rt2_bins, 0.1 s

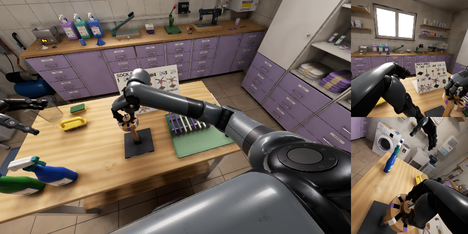R 538 69 253, -1 -1 -100, 37 93 -1, 30, tips 16 23 123, 26 69 125, 6 70 125, -14 43 56. L 539 333 378, 7 -69 -72, -99 7 -16, 96, tips 17 13 122, 29 -106 123, 6 -107 125, -18 -107 121. Base. Head -20 52. Camera 121 -26 715, 58 -21 -78, -34 -94 0

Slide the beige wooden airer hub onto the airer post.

0 128 128 127 128 128 128 215 128 128 128 128 128 128 128 128 128 128 128 128 128 128 128 128 128 128 0 128 128 128 128 128 128 128 128 128 128 128 128 128 128 128 128 128
